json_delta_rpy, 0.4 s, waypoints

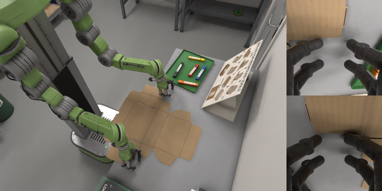R 557 -252 823, 30 -15 -94, 4 99 -15, 30, tips 18 -25 147, 18 22 146, -18 24 146, -18 -24 146. L 553 239 824, 27 15 -95, -5 99 15, 33, tips 18 25 146, 18 -24 146, -18 -24 147, -18 24 147. Base. Camera 816 -459 1900, -31 47 -83, 90 44 -9

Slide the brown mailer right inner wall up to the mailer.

{"right": {"position": {"x": -6.1, "y": -0.6, "z": -4.5}, "rotation": {"roll": -0.3, "pitch": 0.7, "yaw": -0.6}, "grip": 0.30, "thumb": {"thumb_x": 0.0, "thumb_y": 0.6, "thumb_z": -0.7}, "index": {"index_x": 0.0, "index_y": 7.3, "index_z": 2.1}, "middle": {"middle_x": 0.0, "middle_y": 0.6, "middle_z": 0.1}, "ring": {"ring_x": 0.0, "ring_y": -0.6, "ring_z": 0.1}}, "left": {"position": {"x": 0.7, "y": -0.2, "z": -1.3}, "rotation": {"roll": 0.0, "pitch": -0.8, "yaw": -0.5}, "grip": 0.29, "index": {"index_x": 0.0, "index_y": -3.8, "index_z": 1.0}, "middle": {"middle_x": 0.0, "middle_y": -0.4, "middle_z": 0.0}, "ring": {"ring_x": 0.0, "ring_y": 0.4, "ring_z": 0.0}}, "base": {"forward": -0.4, "left": 0.0, "turn_left": 0.0}}
